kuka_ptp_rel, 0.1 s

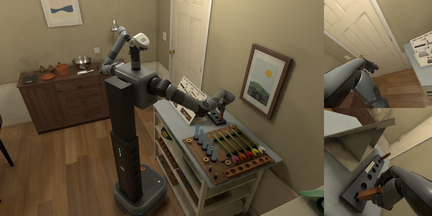R joints 29 58 -28 75 89 -56 -66, 639 -398 137, 21 -13 -97, 47 88 -1, 19, tips 17 30 123, 25 65 124, 6 65 124, -14 43 57. L joints 7 66 43 127 77 -110 22, 417 443 509, 0 0 -100, -100 0 0, 96, tips 17 13 122, 29 -106 123, 6 -107 125, -18 -107 121. Torso joints 819. Base. Camera -825 -1040 1186, 61 56 -56, 68 -74 0

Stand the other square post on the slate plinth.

R: PTP_REL {A1 -0.06, A2 -0.19, A3 0.15, A4 -0.53, A5 0.48, A6 -0.24, A7 -0.84}
R: GRIP(4.3)
L: PTP_REL {A1 0.01, A2 0.03, A3 -0.08, A4 -0.09, A5 -0.03, A6 0.06, A7 -0.04}
